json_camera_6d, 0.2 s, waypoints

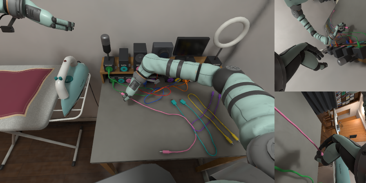R -54 28 649, -41 42 81, -49 64 -59, 0, tips 15 31 90, 16 45 92, 6 38 53. L -244 -231 457, 43 -23 87, -84 -44 31, 20, tips 13 -23 105, 18 -55 105, 4 -56 105. Base. Head -19 46. Camera 607, 3 -61 -79
{"right": {"position": [-0.054, 0.028, 0.649], "rotation": [0.768, 0.638, 0.059, -0.491, 0.645, -0.586], "gripper": 0.000, "thumb": [0.015, 0.031, 0.090], "index": [0.016, 0.045, 0.092], "middle": [0.006, 0.038, 0.053]}, "left": {"position": [-0.244, -0.231, 0.457], "rotation": [-0.314, 0.869, 0.383, -0.845, -0.440, 0.305], "gripper": 0.020, "thumb": [0.013, -0.023, 0.105], "index": [0.018, -0.055, 0.105], "middle": [0.004, -0.056, 0.105]}, "base": [0.000, 0.000, 0.000], "head": [-0.332, 0.811]}

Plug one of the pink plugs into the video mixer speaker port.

{"right": {"position": [-0.058, 0.026, 0.663], "rotation": [0.635, 0.770, -0.055, -0.687, 0.531, -0.497], "gripper": 0.000, "thumb": [0.015, 0.036, 0.088], "index": [0.016, 0.040, 0.089], "middle": [0.006, 0.038, 0.052]}, "left": {"position": [-0.244, -0.231, 0.457], "rotation": [-0.314, 0.869, 0.383, -0.845, -0.439, 0.305], "gripper": 0.020, "thumb": [0.013, -0.023, 0.105], "index": [0.018, -0.056, 0.106], "middle": [0.004, -0.056, 0.105]}, "base": [0.000, 0.000, 0.000], "head": [-0.332, 0.811]}
